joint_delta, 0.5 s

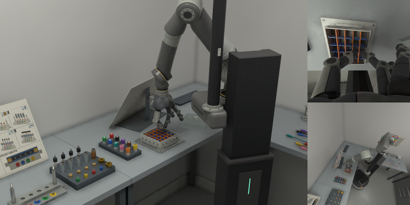R joints -99 34 -44 139 40 29 66, 253 276 82, 5 -7 -100, 53 -84 8, 5, tips 0 -15 175, 30 110 168, 0 13 178, -30 108 169. Torso joints 858. Camera -1583 871 976, 89 -26 -37, -28 -96 1

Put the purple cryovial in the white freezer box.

R500496584379307554574522t500489501i500514489m500511501r500517488
